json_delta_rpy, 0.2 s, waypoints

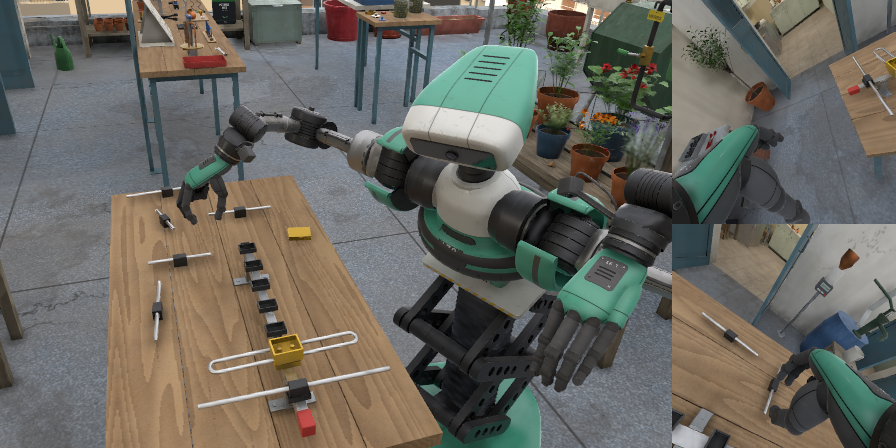R 527 -388 137, 2 2 -100, 90 -43 1, 36, tips 15 21 124, 24 72 125, 6 73 126, -10 40 66, -22 39 60. L 451 390 263, 0 0 -100, -100 0 0, 96, tips 15 12 123, 21 -106 124, 4 -106 125, -13 -107 122, -28 -104 102. Base. Camera 1040 599 758, -58 -64 -51, -75 66 3

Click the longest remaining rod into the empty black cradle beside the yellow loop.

{"right": {"position": {"x": -12.4, "y": -62.9, "z": -10.6}, "rotation": {"roll": -0.4, "pitch": 0.6, "yaw": -17.0}, "thumb": {"thumb_x": -0.1, "thumb_y": -0.3, "thumb_z": 0.0}, "index": {"index_x": 0.1, "index_y": 0.2, "index_z": 0.0}, "middle": {"middle_x": 0.0, "middle_y": -0.2, "middle_z": -0.5}, "ring": {"ring_x": 0.0, "ring_y": 0.0, "ring_z": 0.1}, "little": {"little_x": 0.2, "little_y": 0.0, "little_z": 0.1}}}
